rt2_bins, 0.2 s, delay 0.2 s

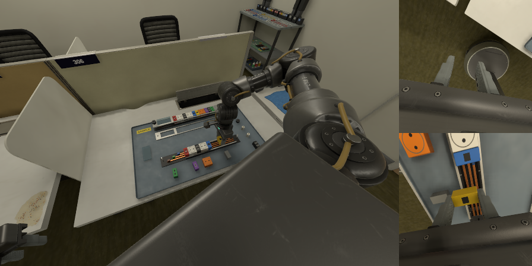R 375 -381 86, 0 0 -100, 96 -27 0, 44. L 359 350 207, 0 0 -100, 0 -100 0, 42. Base. Head -36 53. Camera 110 -44 687, 49 -36 -80, -59 -81 0

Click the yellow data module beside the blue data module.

0 132 132 126 128 128 128 177 128 128 128 128 128 128 158 128 128 128 128 128
